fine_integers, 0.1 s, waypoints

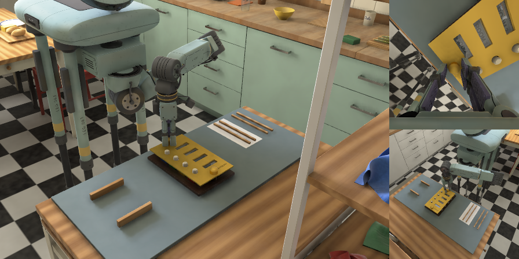R 490 -14 76, 0 1 -100, 81 -58 -1, 31. Base. Camera 1330 -679 770, -62 58 -53, 67 74 1
48970,-1423,7649,-27836,-14347,-49,3068,0,0,0

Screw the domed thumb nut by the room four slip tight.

49061,-1427,7676,-23891,-20238,-13,1373,37,-36,3
